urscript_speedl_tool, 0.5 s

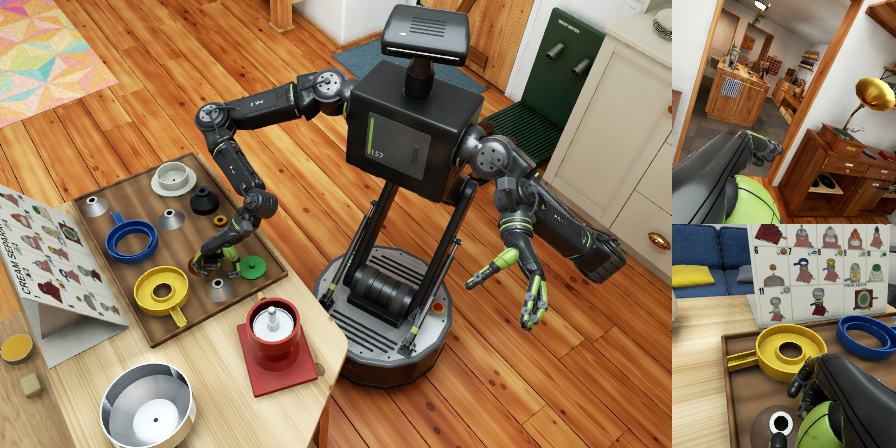R -253 1148 791, -2 87 -50, -100 0 3, 23, tips 16 20 106, 17 73 107, 7 43 74, -10 40 66, -21 39 59. L 312 823 530, -63 41 -66, -64 20 74, 96, tips 15 12 123, 21 -106 124, 4 -106 125, -13 -107 122, -28 -104 102. Base. Camera 1965, 3 76 65, 100 -3 0

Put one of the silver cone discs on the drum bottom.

speedl(in_tool([-0.016, 0.004, 0.042, 0.00, 0.00, 0.00]), a=5) # right
rq_move(213) # right
set_thumb([0.002, 0.010, 0.000]) # right
set_index([0.003, -0.010, 0.000]) # right
set_middle([0.000, 0.000, 0.000]) # right
set_ring([0.000, 0.000, 0.000]) # right
set_little([0.000, 0.000, 0.000]) # right
speedl(in_tool([0.000, 0.000, 0.000, 0.00, 0.00, 0.00]), a=5) # left
rq_move(0) # left
set_thumb([0.000, 0.000, 0.000]) # left
set_index([0.000, 0.000, 0.000]) # left
set_middle([0.000, 0.000, 0.000]) # left
set_ring([0.000, 0.000, 0.000]) # left
set_little([0.000, 0.000, 0.000]) # left
set_base([0.000, 0.000, 0.000])
